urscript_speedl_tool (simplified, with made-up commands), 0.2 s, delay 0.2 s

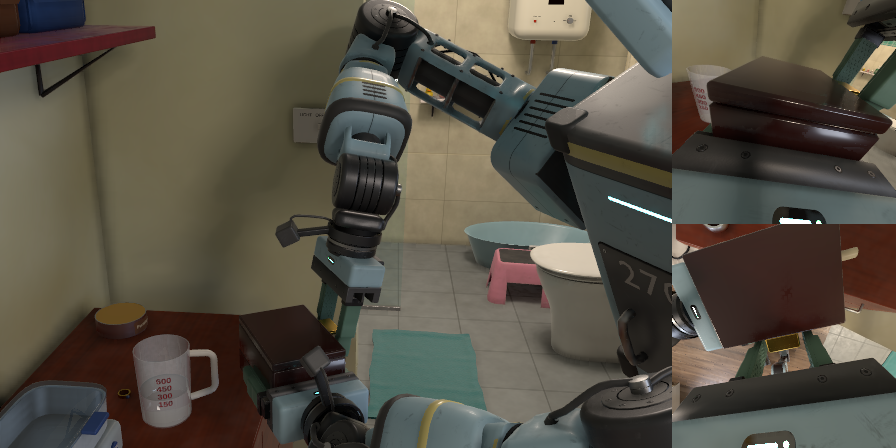R -1 437 780, -18 98 -8, -41 0 91, 48. L -57 473 758, -41 4 91, 91 3 41, 94. Camera 1354, 0 34 94, 100 -1 0

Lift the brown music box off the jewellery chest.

right: speedl(in_tool([-0.001, -0.003, -0.012, 0.00, 0.21, -0.02]), a=5)
right: rq_move(144)
left: speedl(in_tool([0.000, 0.000, 0.000, 0.00, 0.00, 0.00]), a=5)
left: rq_move(60)
